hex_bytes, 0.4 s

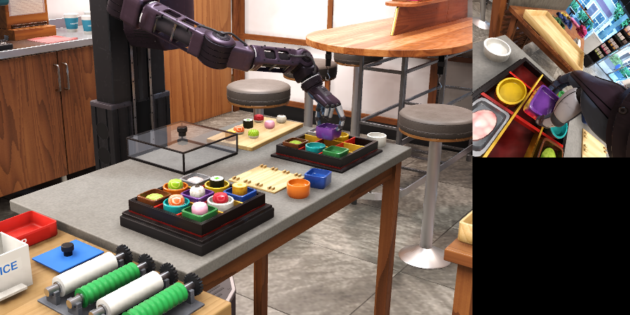R 265 518 1820, 0 100 0, 78 0 -62, 54, tips 13 7 105, 20 73 105, 6 73 105, -9 35 47, -18 35 43. Base. Camera 607, 0 32 95, 100 1 0

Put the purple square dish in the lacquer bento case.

7FD7F5820800800800840800800800800800800800800800800800800800800800800800800
